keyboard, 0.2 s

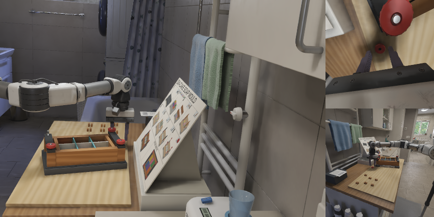R -143 499 1416, 0 100 1, -99 1 -14, 44. Camera 552, 2 25 97, 100 -7 0

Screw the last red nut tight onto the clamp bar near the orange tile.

> f1
